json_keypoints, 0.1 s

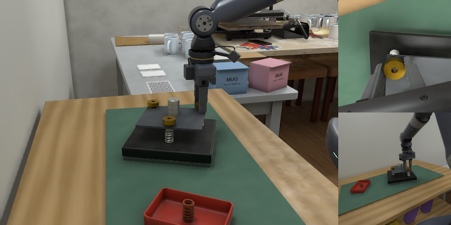R 546 99 108, 0 0 -100, -35 94 0, 33. Base. Camera 465 999 444, 17 -91 -37, -98 -18 0
{"arm": {"points": [546.4, 99.3, 227.8, 555.7, 74.2, 107.8, 536.8, 124.0, 107.8]}, "base": [0.0, 0.0, 0.000]}

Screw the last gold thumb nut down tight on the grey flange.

{"arm": {"points": [546.5, 99.6, 228.9, 558.0, 68.1, 109.0, 534.3, 130.5, 108.9]}, "base": [0.0, 0.1, 0.000]}
